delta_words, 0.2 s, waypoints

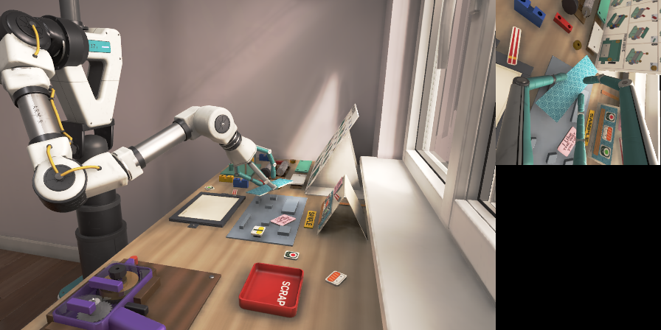R 66 325 986, 52 70 49, 85 -36 -40, 41, tips 0 -33 199, 15 9 196, -22 20 198. Base. Camera 395, 0 27 96, 100 1 0

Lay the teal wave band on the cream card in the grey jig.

R left 70 up 9 near 20 ccw 9 close 15t500511498i499500500m508488497 B500500500
